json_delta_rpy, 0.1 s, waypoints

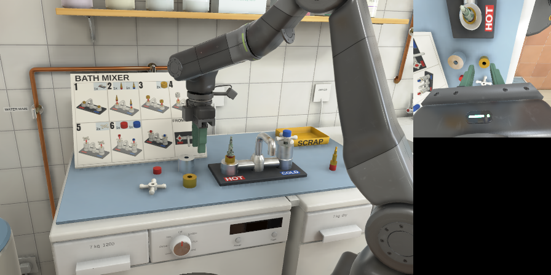R 576 -82 126, 1 0 -100, -84 55 -1, 36. Base. Camera 71 589 471, 54 -76 -36, -81 -59 3

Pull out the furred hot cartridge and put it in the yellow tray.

{"arm": {"position": {"x": -7.8, "y": -19.6, "z": 18.2}, "rotation": {"roll": -0.1, "pitch": 0.1, "yaw": -10.2}}, "base": {"forward": 0.3, "left": -0.3, "turn_left": 0.0}}
